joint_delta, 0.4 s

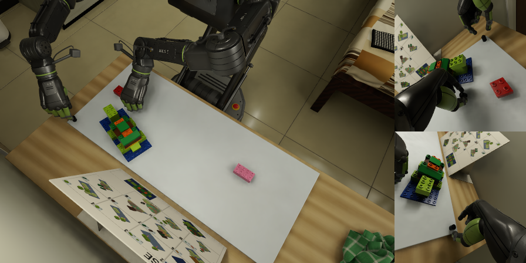R joints 80 29 -80 59 97 -56 -29, 644 -140 61, 0 0 -100, 61 79 0, 19, tips 15 23 124, 15 70 126, 6 44 74, -10 40 66, -22 39 59. L joints 99 12 -116 104 54 -74 111, 483 2 32, 1 1 -100, -99 -13 -1, 5, tips 15 -31 125, 16 -59 126, 6 -43 74, -10 -40 66, -21 -39 60. Torso joints 313. Base. Camera 808 480 877, -39 -25 -89, -58 81 3

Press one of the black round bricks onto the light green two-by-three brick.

R500500500500500500500499t500500500i500500500m499500500r500500500l500500500 L498500499498498501500495t501490498i502512497m500500498r500500498l501500497 B500500500
